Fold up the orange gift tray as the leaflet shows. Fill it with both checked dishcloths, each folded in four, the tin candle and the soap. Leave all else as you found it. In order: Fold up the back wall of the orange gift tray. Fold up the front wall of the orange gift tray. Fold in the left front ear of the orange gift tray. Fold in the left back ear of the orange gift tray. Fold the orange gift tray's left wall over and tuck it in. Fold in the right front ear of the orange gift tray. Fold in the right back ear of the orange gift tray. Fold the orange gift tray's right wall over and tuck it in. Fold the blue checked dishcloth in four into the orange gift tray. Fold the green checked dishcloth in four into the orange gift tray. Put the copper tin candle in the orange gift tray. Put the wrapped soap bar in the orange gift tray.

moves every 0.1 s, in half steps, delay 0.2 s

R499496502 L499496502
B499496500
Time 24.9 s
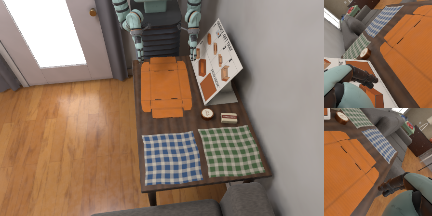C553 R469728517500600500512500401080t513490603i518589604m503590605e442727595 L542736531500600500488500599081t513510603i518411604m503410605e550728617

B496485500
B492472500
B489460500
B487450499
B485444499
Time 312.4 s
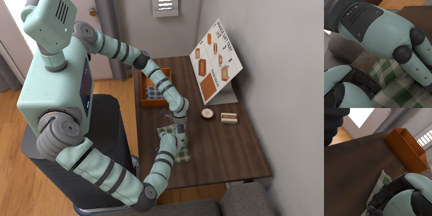C553 R500763395500600501485499599000t514535602i518546604m504548604e482692310 L518763397500600499484501599020t513476603i517443605m504442605e473698475

Lt500501500
hold
L499502502
Lt500499500i500501500m500501500
L500504500
L500504500t500497499i500503499m500502499
Lt500491498i500506498m500503499
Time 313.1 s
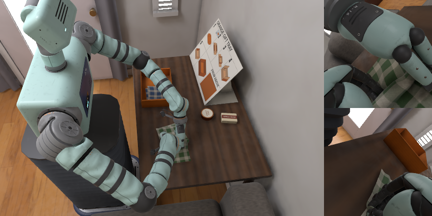C553 R500763395500600501485499599000t514535602i518546604m504548604e482692310 L518763397500600499484501599025t513479605i517442606m504442605e473698475

L497502501t501488497i500508498m500504499
Lt501488497i500508498
Lt501484494i500510497m500505498
L500502500t502481493i500512496m500507498
Lt501487495i500508497
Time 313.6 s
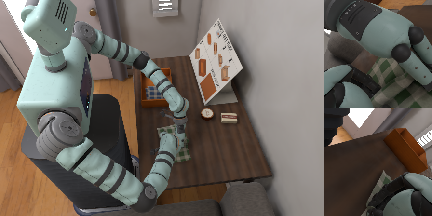C553 R500763395500600501485499599000t514535602i518546604m504548604e482692310 L518763397500600499484501599008t514468602i517450603m504446604e473698474

Lt501491497i500506498m500503500
Lt500496499i499505499
L498502499t499499500i500503500m500500501
Lt499501501i500501500
Lt499502501m500499501
Lt499502501i500500501
Lt499504501i500498501m500498501
Lt499505502i500496501
Lt500497499i500501499m500501500
Lt501488496i500506498m500503499
L499502502t502483493i499510496m500505498
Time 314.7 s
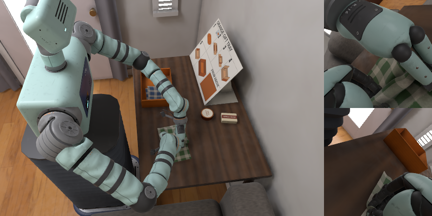C553 R500763395500600501485499599000t514535602i518546604m504548604e482692310 L518763397500600499484501599004t513468603i518452604m504450604e473698474

Lt503478489i499514494m500507497
Lt503477488i499515493m500507497
Lt503476487i499516493m500507497
hold
Lm501507497
Li502517493m501507497
Lt505476487
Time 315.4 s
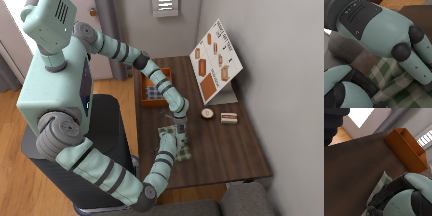C553 R500763395500600501485499599000t514535602i518546604m504548604e482692310 L518763397500600499484501599000t512465602i514452604m503453603e472698474

L497504501
Lt502475487m500508497
L497504501
hold
Lt502474486
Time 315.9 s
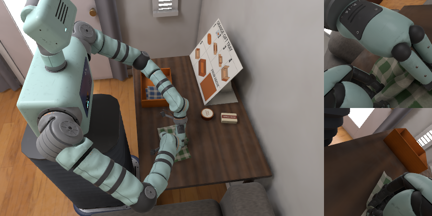C553 R500763395500600501485499599000t514535602i518546604m504548604e482692310 L518763397500600499484501599000t515465603i522454604m504453604e472698474

Lm501509496
R499502497 L497500501
R499496497 L497494501
R498488499 L498486499i494516493
R497480501i498483492 L498478499
R496474500 L497474501502502501500
R496472500 L497472501t503473485i496517491
R498472499t502525487 L497472501
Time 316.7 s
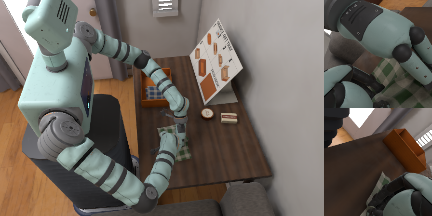C553 R500762395500600500485500599000t514535602i518546604m504548604e483691309 L519762397500600499484501599000t514465603i521454604m503454604e473697475

R498472499 L497472501i497518491
R499474502m500491496 L497474501
R498474504t502525486 L498476499
R497476501i497482491 L498476499
R496480498497500501500 L497478501
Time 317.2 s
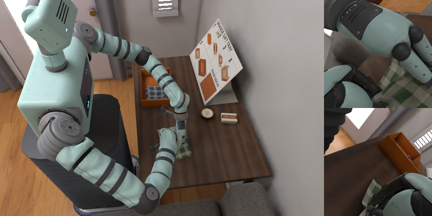C553 R500754395500600500485500599000t515536603i519546605m504548604e484687307 L518754397500600500485500599000t512465603i517453605m503454604e475694478

R498486499 L497484501
R497492501500500500500i497482491
R497496501
hold
hold
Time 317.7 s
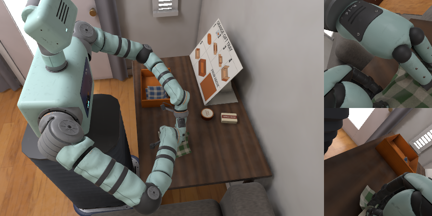C553 R500750395500600499485501599000t515536603i519546605m503548604e485684306 L518750397500600500485500599000t513465603i518453605m503454604e476692479

hold
hold
R496498503
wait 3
R499488502 L500488500
R497478501 L498478499
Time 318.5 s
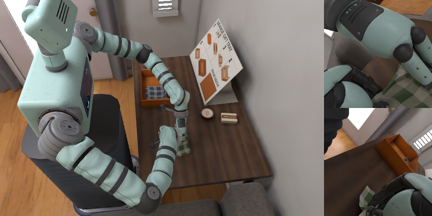C553 R500750395500600500485500599000t514536603i518546605m503548604e485684306 L518750397500600500485500599000t513465603i518453605m503454604e476692479

R498474499 L497472501
R498472499 L497470501
R497468501 L497468501
R497468501 L497468501
R497466501 L497466501
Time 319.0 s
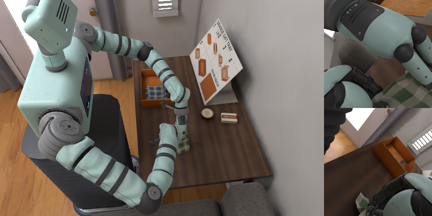C553 R500745395500600500485500599000t514536603i518546605m503548604e486682305 L518744397500600500485500599000t513465603i518453605m503454604e477689480

R497464501 L496464498
R496464500 L496464500
R496464498 L495464502
R496462500 L495462502
R493464501 L493462501
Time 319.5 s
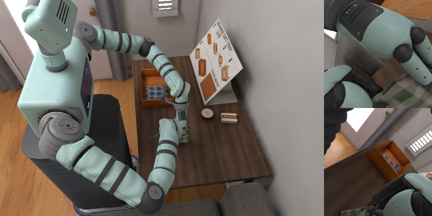C553 R499736395500600500485500599000t514536603i518546605m503548604e488676304 L518736397500600500485500599000t513465603i518453605m503454604e479685482

R489464504 L492464503
R489464504 L489464504
R487464505 L486464502
R484466506 L485466504
R482468505 L484468506
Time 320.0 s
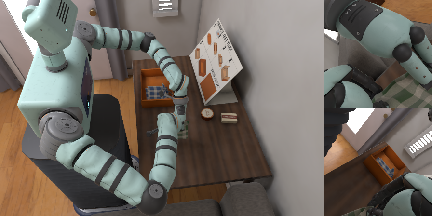C553 R498726396500600500485500599000t514536603i518546605m503548604e490670303 L516726398500600500485500599000t513465603i518453605m503454604e480680485

R482470505 L484470506
R484472506 L482472505
R485474504 L483474503502500501500
R485478504 L485476504
R485480504 L485478504
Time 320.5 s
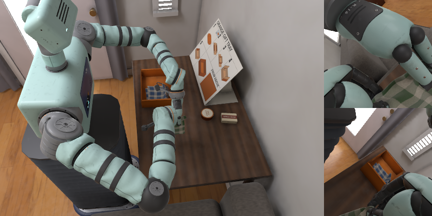C553 R494719397500600500485500599000t514536603i518546605m503548604e491666303 L512718399500600500485500599000t513465603i518453605m503454604e481675488

R490486502
hold
hold
hold
hold
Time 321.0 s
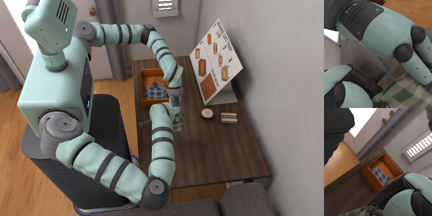C553 R492715398500600500485500599000t514536603i518546605m503548604e492663303 L510715400500600501485499599000t513465603i518453605m503454604e481672490

hold
L497496501
hold
B500504500
B500516500
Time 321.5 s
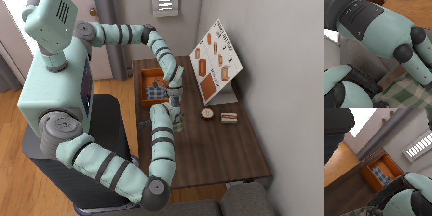C553 R492716397500600500485500599000t514536603i518546605m503548604e491663303 L510715400500600501485499599000t513465603i518453605m503454604e481672490

B500530500
B500543500
B499552500
B499557500
B500557500
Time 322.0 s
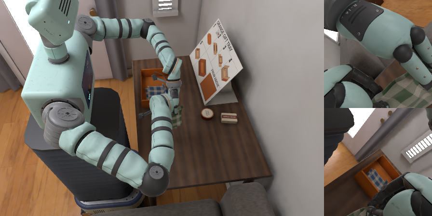C553 R491716412500600500485500599000t514536603i518546605m503548604e491663316 L509715414500600501485499599000t513465603i518453605m503454604e479672503

B500553500
B500543500
B500531500
B500516500
hold
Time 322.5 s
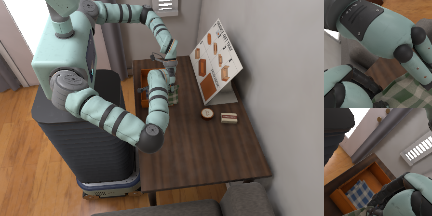C553 R488716441500600499485501599000t514536603i518546605m503548604e488663343 L506715443500600500485500599000t513465603i518453605m503454604e477672530

hold
hold
hold
hold
hold
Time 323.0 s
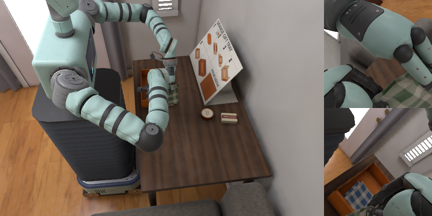C553 R488716441500600500485500599000t514536603i518546605m503548604e488663347 L506715443500600501485499599000t513465603i518453605m503454604e477672534

hold
hold
hold
hold
hold
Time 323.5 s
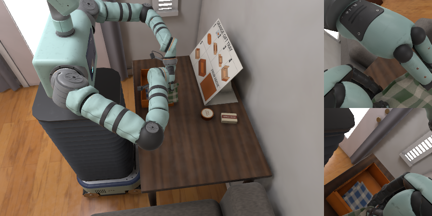C553 R488716442500600500485500599000t514536603i518546605m503548604e488663348 L506715444500600501485499599000t513465603i518453605m503454604e477672534

hold
hold
hold
hold
hold
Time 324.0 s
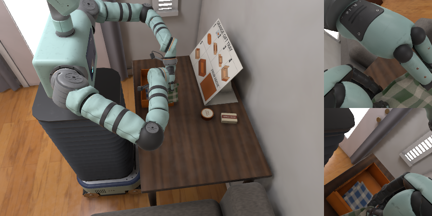C553 R488716442500600500485500599000t514536603i518546605m503548604e488663347 L506715444500600501485499599000t513465603i518453605m503454604e477672534

hold
hold
hold
hold
hold
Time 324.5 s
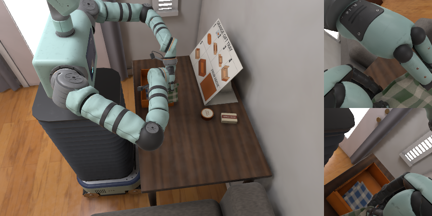C553 R488716442500600500485500599000t514536603i518546605m503548604e488663347 L506715444500600501485499599000t513465603i518453605m503454604e477672534

hold
hold
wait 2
R491508500 L489508499
R482518500500502500500 L482518500500502500500
R479522503 L479522501
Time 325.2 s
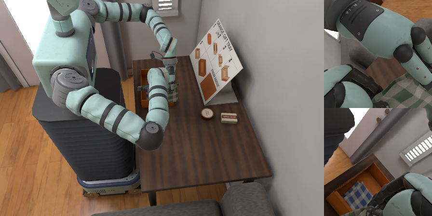C553 R488716442500600500485500599000t514536603i518546605m503548604e488663347 L506715444500600501485499599000t513465603i518453605m503454604e477672534

R478522505500502500500 L479522503
R479522508 L480524506498502499500
R481522509501502498500 L481524507
R483520512501504498500 L485520508500502500500
R488518516 L487518514
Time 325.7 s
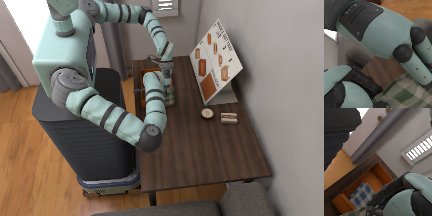C553 R483722443500600500486500599000t515536603i518546605m503548604e487669348 L502722445500600500487500599000t513465603i518453605m503454604e474677536

R492516523 L490516522500502500500
R490514531 L491514529
R491512538 L491510538
R491510542 L491510542
R491510542502500501500 L493510543
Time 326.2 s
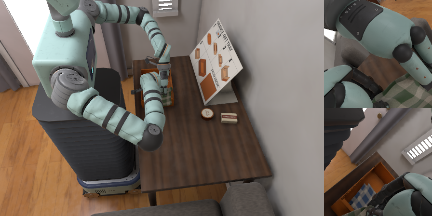C553 R481727447500600500488500599000t515536603i518546605m503548604e487674353 L499727449500600500488500599000t513465603i518453605m503454604e470680540

R492512540 L494512541502500501500
R494512537504500500500 L495512540504500500500
R496510538 L495512540506500501500
R496510538504502500500 L496512538
R496512538505502498500 L496512538504500500500
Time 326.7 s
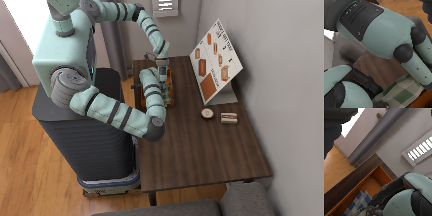C553 R479731459499600501488499599000t515536603i518546605m503548604e489680364 L497731460500600501488499599000t513465603i518453605m503454604e464680549

R496514538505500498500 L494512537506500501500
R495514535506500501500 L495512535506500501500
R496514533506500501500 L497514534506500501500
R496512533506500501500 L496514533506500501500
R495512531507500499500 L495514531506500501500
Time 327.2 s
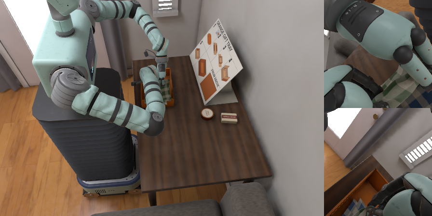C553 R478735470499600505488495599000t515536603i518546605m503548604e488685373 L496735471499600505488495599000t513465603i518453605m503454604e459678554

R495514529507500499500 L495514529506500501500
R495514529506500501500 L495514529506500501500
R496514527506500501500 L496514527506500501500
R495512524 L497512525506500501500
R494512522504500500500 L496510522504500500500
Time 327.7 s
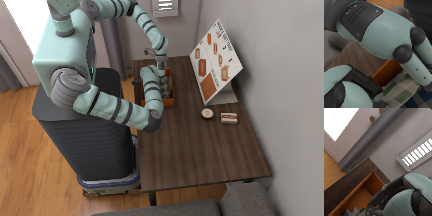C553 R477740480498599511488489599000t515536603i518546605m503548604e486690380 L496740481499599511488489599000t513465603i518453605m503454604e455677558

R495510520507500499500 L497510521504500500500
R497508516 L496510518504500500500
R498504510
L497500501
hold
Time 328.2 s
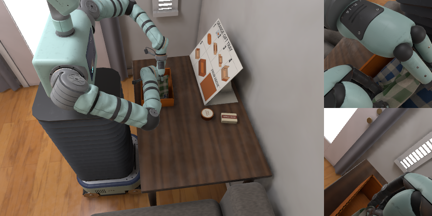C553 R476744486498599515488485598000t515536603i518546605m503548604e484694385 L495744488498599515488485598000t513465603i518453605m503454604e453677560

L499496497
hold
hold
R499496497
R500496496 L499496497
hold
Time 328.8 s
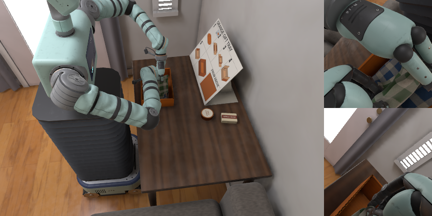C553 R476745487498599515488485598000t515536603i518546605m503548604e484694385 L495744488498599515488484598000t513465603i518453605m503454604e453677560

hold
hold
R497498501502500501500
R497502505504500502500 L497502505503500499500
R497508512504500500500 L497508512504500500500
R495514515506500501500 L497512516506500501500
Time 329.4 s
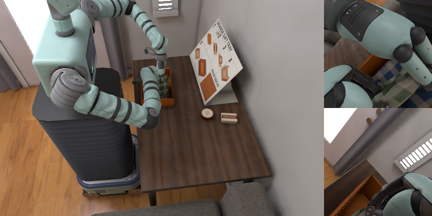C553 R477745487498599516488484598000t515536603i518546605m503548604e484694385 L495744489498599516488484598000t513465603i518453605m503454604e453677560

R496516518508500502500 L496514518508500502500
R498516519509502500500 L495516520508500502500
R497518521509502500500 L497518521509500500500
R494520522509500500500 L496520522509500500500
R497520521509500500500 L496520522509500500500
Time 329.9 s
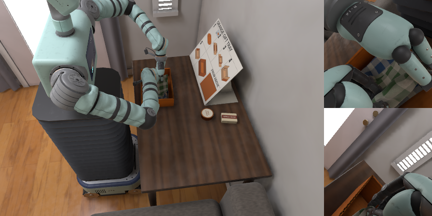C553 R476749493497597522489477597000t515536603i518546605m503547604e481698388 L494749494497598522488478597000t513465603i518453605m503454604e452677560

R497520521509500500500 L497520521511500501500
R498520519508500502500 L498520519510500502500
R496520518508500502500 L496520518508500502500
R497518516507500499500 L497520516506500501500
R496516514506500501500 L498516514506500501500
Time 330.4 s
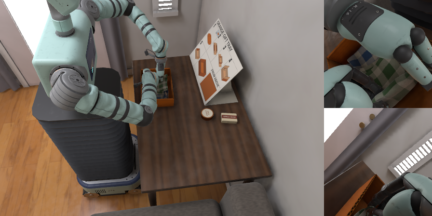C553 R476755498496596529489471595000t515536603i518546605m503547604e477701394 L494755500496596529489470595000t513465603i518453604m503454604e451679560

R497512512506500501500 L497512512507500499500
R497504505
R498500499
hold
L498498499
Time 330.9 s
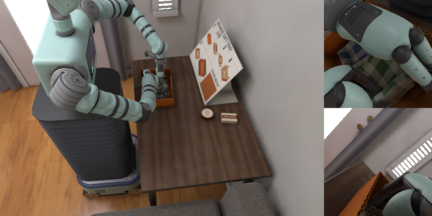C553 R475760503496594534489466593000t515536603i518546605m503548604e476702398 L494760504496594534489466593000t513465603i518453604m503454604e451680560

Lt504473486
Rt501518491i498487494m501494497 Lt503481491i499513494m501505497
Rt499503499i499497499m500499500 Lt501495498i499503499m500499500
Rt498493502i500504501m500504501 Lt500506501i500496501m500495501
Rt499491502i501506501m500504501 Lt500508501i500495501m500495501
Rt499491502i501506501m500504501 Lt500509502i500495501m500496501
Rm500502500 Lt500505501
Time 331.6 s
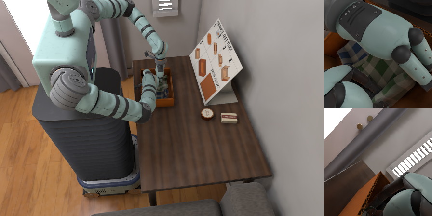C553 R475760503496594534489466593001t514534603i517547605m503549605e476702398 L494760504496594534489465593002t513466603i518452605m504452605e451680560

Rt500498500i500501500 Li500499500
Rt500499500i500501500m500501500 Lt500502500i500498500m500498500
Rt500498500i500502500m500502500 L499496497i500498500m500498500
Rt500498500 Lt500502500m500498500
hold
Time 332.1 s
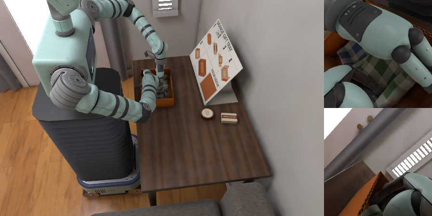C553 R475760503496594534489466593014t513526605i518553606m503553605e475702398 L494760504496594534489465593015t513474605i518447606m504447605e451680560

L498496499t500501500
hold
Rt500499500i500501500m500502500 Lt500502500i500498500m500498500
R496494498t500497500i500503500m500503500 L499496497t500503500i500497500m500497500
R497492496t500499500i500501500m500501500 L499494497t500502500i500498500m500498500
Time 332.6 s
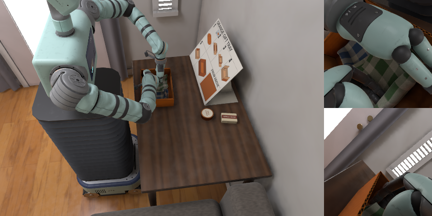C553 R475760503496594534489466593018t512524605i518554606m503554605e475702398 L494759504496594534489465593018t513476605i518446606m504445606e451680560

R497490496t500496500i500504500m500503500 L499490497t500504500i500496500m500497500
R499488497t500499500i500501500m500501500 L497488496t500502500i500498500m500499500
R500484496t500496500i500504500m500504500 L498484495t500504500i500496500m500496500
R498480495t500499500i500501500m500501500 L498480495t500501500i500499500m500498500
R496474494498500499500t500496500i500504500m500504500 L498474495497500501500t500503500i500497500m500497500
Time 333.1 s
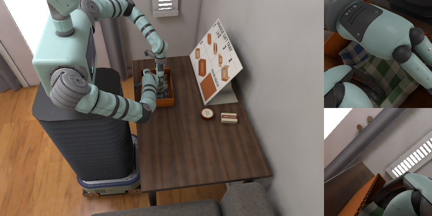C553 R475758502496594534488466593024t512521605i518558606m503558605e476702397 L494758504496594534489465593025t512480605i518442606m503442606e451679560

R496470494496500500500 L499470493496500500500
R499466493496500500500m500502500 L499468493496500500500
R500464491496500498500 L499464493496500500500
R498464490494500499500 L500462491494500499500
R497464492492500498500 L498464490492500498500
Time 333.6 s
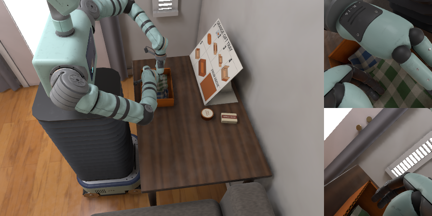C553 R476751501496595531489468594032t512517605i518562606m503562605e478700395 L494751503496595532489468594032t512483605i518438606m503439606e451676561

R499468493494500499500 L499470493494500499500
R498474495496500500500 L498476495496500500500
L498486495
R497494496
hold
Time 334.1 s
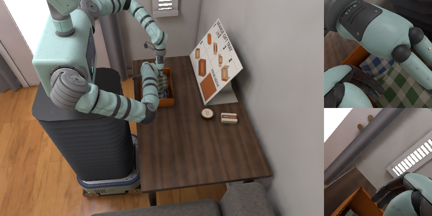C553 R476744499497596526489474596032t512517605i518562606m503562605e481697393 L494743501497596526489474596032t512483605i518438606m503439606e450672563

L498496499
R500494496498500499500t501498500i500501500m500501500 L498494499498500499500
R501484483496504498500m500502500 L499482506496496498500
R502474468496510500500 L500470513496494498500
R502468457493512501500t500497500i500503500m500503500 L500464515496492500500
